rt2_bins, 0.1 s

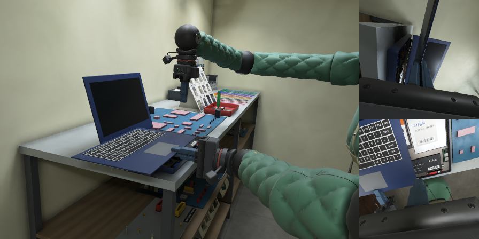R 726 109 191, 0 0 -100, -1 -100 0, 0. L 668 302 67, 100 0 0, 0 0 100, 3. Base. Camera 392 999 343, 35 -91 -23, -93 -37 6

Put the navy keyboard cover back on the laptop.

0 128 128 128 128 128 128 255 128 124 128 128 128 128 255 128 128 128
